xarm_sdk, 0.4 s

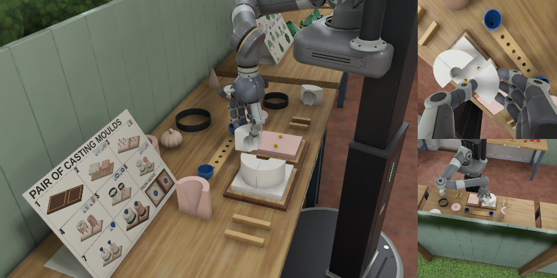R 221 297 994, -3 2 -100, 87 -49 -4, 43, tips 0 -33 175, 30 29 177, 0 34 178, -30 28 177. Base. Camera -357 1157 1619, 55 -63 -54, -78 -63 -7
arm.set_servo_cartesian([221.2, 297.1, 994.5, -177.9, -0.4, 60.6])
arm.set_gripper_position(242)
arm.move_thumb(0.0, -32.8, 175.0)
arm.move_index(30.3, 28.5, 177.0)
arm.move_middle(0.0, 33.8, 177.9)
arm.move_ring(-30.3, 28.1, 177.0)
base.move(0.0, 0.0, 0.0)

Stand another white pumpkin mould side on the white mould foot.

arm.set_servo_cartesian([191.4, 311.1, 966.3, -178.1, -0.1, 60.9])
arm.set_gripper_position(161)
arm.move_thumb(0.0, -21.7, 171.9)
arm.move_index(30.3, 23.9, 176.0)
arm.move_middle(0.0, 24.8, 175.9)
arm.move_ring(-30.3, 23.6, 175.9)
